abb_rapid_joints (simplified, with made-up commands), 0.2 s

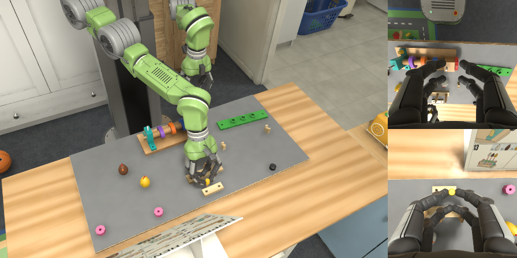R joints -21 37 32 18 17 -81 134, 696 10 79, 31 1 -95, 2 -100 0, 10, tips 18 -13 146, 18 12 146, -18 6 145, -18 -6 145. L joints -15 -36 88 62 63 -151 -11, 420 109 169, 0 0 -100, -2 100 0, 25, tips 18 21 147, 18 -20 147, -18 -21 146, -18 21 147. Torso joints 755. Base. Camera 1131 -249 869, -59 30 -75, 43 90 2
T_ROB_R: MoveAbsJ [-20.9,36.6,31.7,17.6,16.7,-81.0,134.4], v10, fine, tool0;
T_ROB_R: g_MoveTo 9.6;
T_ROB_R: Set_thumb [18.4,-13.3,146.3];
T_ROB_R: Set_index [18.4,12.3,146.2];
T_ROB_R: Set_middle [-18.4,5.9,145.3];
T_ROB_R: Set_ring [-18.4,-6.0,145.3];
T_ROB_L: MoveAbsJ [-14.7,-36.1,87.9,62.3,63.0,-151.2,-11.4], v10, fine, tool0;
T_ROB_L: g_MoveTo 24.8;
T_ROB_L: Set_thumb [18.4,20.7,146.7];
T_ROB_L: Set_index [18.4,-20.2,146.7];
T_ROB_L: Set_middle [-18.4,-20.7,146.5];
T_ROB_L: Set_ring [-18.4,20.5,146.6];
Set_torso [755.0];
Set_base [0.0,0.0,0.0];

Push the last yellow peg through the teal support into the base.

T_ROB_R: MoveAbsJ [-19.4,27.1,44.5,21.4,23.1,-89.2,125.3], v300, fine, tool0;
T_ROB_R: g_MoveTo 0.0;
T_ROB_R: Set_thumb [18.4,-7.2,144.1];
T_ROB_R: Set_index [18.4,3.1,142.3];
T_ROB_R: Set_middle [-18.4,-1.2,141.9];
T_ROB_R: Set_ring [-18.4,1.1,141.9];
T_ROB_L: MoveAbsJ [-14.8,-36.1,87.9,62.4,62.9,-151.2,-11.3], v10, fine, tool0;
T_ROB_L: Set_index [18.4,-20.3,146.6];
T_ROB_L: Set_middle [-18.4,-20.6,146.4];
T_ROB_L: Set_ring [-18.4,20.3,146.8];
